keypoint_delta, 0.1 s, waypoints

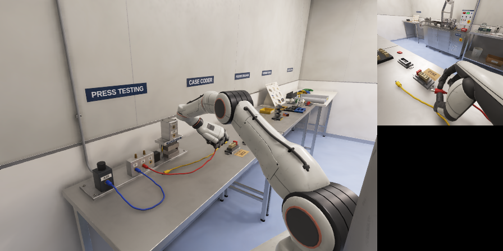R 161 457 1067, 19 87 46, 93 -1 -36, 0, tips 23 50 154, 31 79 156, 9 63 87, -14 60 78, -31 60 71. Base. Camera 529, 0 30 95, 100 1 0

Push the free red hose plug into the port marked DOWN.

R484466488477505493480504502t505524487i499479487m500502500r500501500l501500500 B500500500
